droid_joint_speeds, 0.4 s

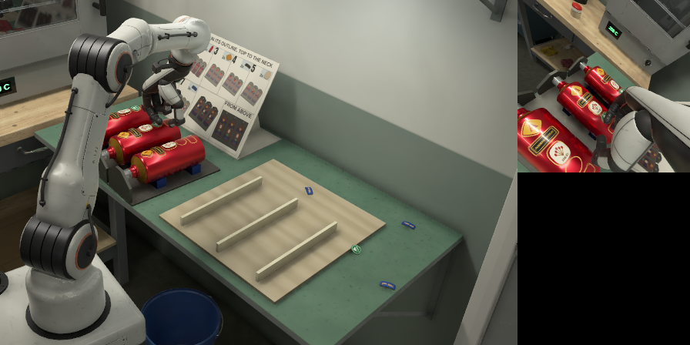R joints -34 25 81 1 79 -100, 518 390 106, 6 -24 -97, -22 94 -24, 15, tips 24 41 155, 25 92 156, 8 61 105, -14 58 93, -31 55 84. Torso joints 467. Base. Camera -223 -925 949, 53 64 -55, 80 -60 7

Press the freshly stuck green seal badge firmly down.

[-0.03, 0.02, -0.07, -0.03, 0.04, 0.03, 0.89, 0.000, 0.000, 0.000, 0.000, 0.000, 0.000, 0.000, 0.000, 0.000, 0.000, 0.000, 0.000, 0.000, 0.000, 0.000, 0.000, 0.000, 0.000, 0.000]
